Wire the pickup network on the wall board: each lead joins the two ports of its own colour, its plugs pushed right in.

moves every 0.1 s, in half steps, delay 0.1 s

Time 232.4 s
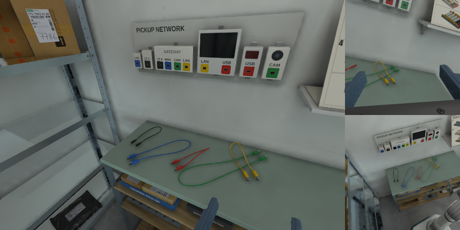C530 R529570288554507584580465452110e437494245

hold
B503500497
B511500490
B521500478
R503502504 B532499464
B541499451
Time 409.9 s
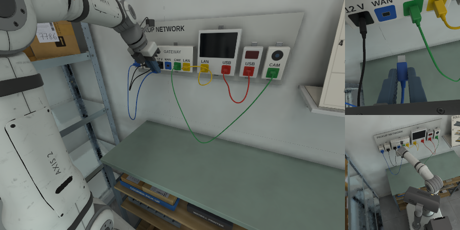C530 R481541420531582548584499446015e447493298

R518510551
R511510528
R506508512
R501502503
hold
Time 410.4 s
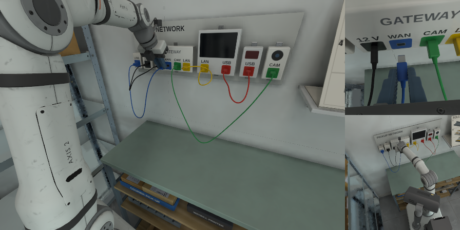C530 R486542432527581552589499454015e450495309

hold
hold
R502500501502500501500
R505500504504498500500
R507498508506498496500
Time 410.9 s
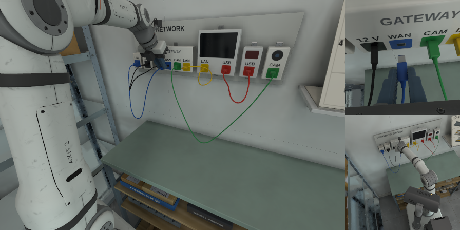C530 R486542432527581553589500454015e450495309

R508500511507498494500
R506500512506498496500
R506500512505500498500
R507498512503500499500
R508500515
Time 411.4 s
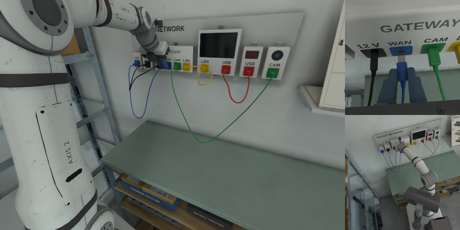C530 R487542434528577557590500456015e450495309

R509500518
R510500520
R512500521
R510500520
R512500521
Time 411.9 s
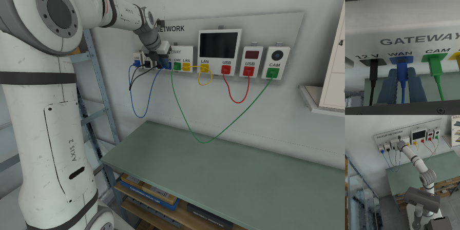C530 R489542438528577557590500456015e451496313

R509500518
R510500520
hold
R507500517
R506500512
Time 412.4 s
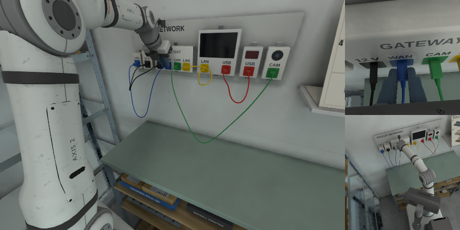C530 R490542439528578556590499456015e452496315

R504500506
R501500503
R498500499
R499500497
hold
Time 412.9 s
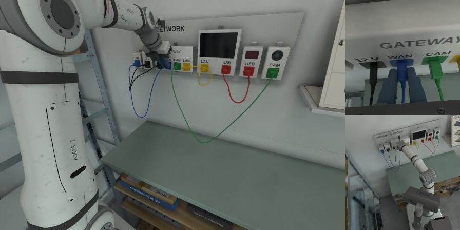C530 R490542439528577557590500456015e451496313

hold
R499500497500500500515
hold
hold
hold
hold
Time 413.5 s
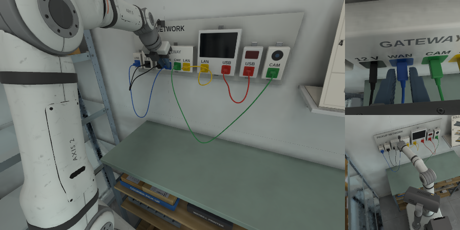C530 R489542439529576558590500456024e451496313

hold
R499496497
R496490494
R489476481
R481456465
R475436446500500500536
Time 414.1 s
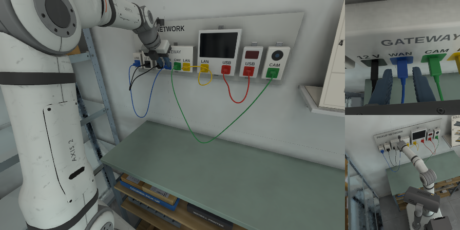C530 R488540437529577557590500456030e451495311

R467424434
R465420430
R464422432
R472436442
R481456460
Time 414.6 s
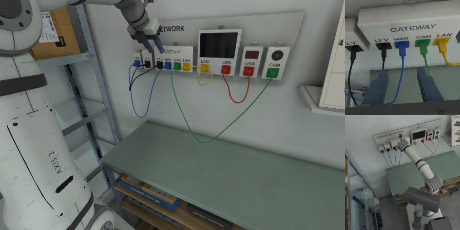C530 R481522421529576558590499456048e447493296

R490478480
R496492494
hold
hold
hold
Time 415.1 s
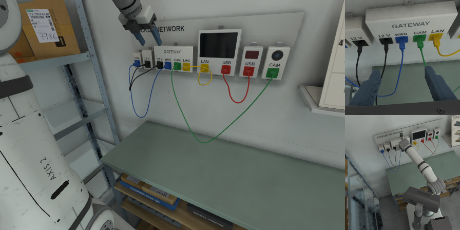C530 R478515416529577557590499456066e446493292

hold
hold
hold
hold
hold
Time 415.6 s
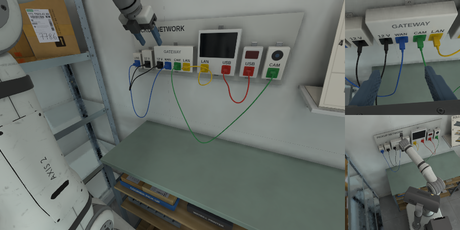C530 R478516416529577557590499456066e446493292

hold
hold
hold
hold
hold
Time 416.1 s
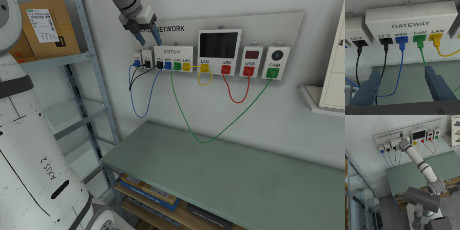C530 R478516416529577557590499456066e446493292

done
